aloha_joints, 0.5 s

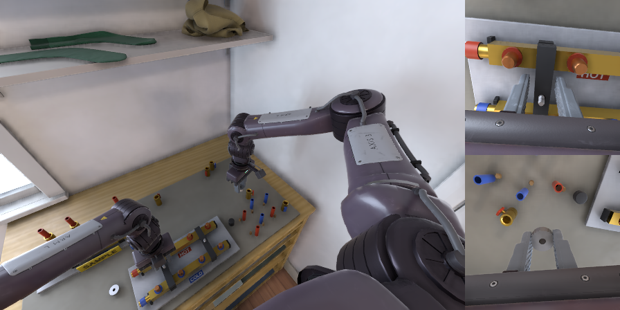R joints 97 54 -120 87 -66 5 -73, 502 -351 161, 0 0 -100, -27 96 -1, 26. L joints 73 9 -106 74 -68 -11 -25, 456 8 63, 0 1 -100, 0 -100 -1, 33. Torso joints 858. Base. Camera 126 -50 766, 61 -43 -67, -57 -82 0
[1.280, 0.161, -1.854, 1.300, -1.180, -0.197, -0.428, 0.30, 1.692, 0.949, -2.095, 1.524, -1.147, 0.081, -1.266, 0.23, 0.858, 0.000, 0.000, 0.000]

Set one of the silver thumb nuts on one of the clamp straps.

[1.461, 0.387, -1.849, 1.726, -1.272, -0.156, -0.241, 0.30, 1.738, 0.789, -2.171, 1.754, -1.077, 0.025, -1.862, 0.00, 0.856, 0.000, 0.000, 0.000]
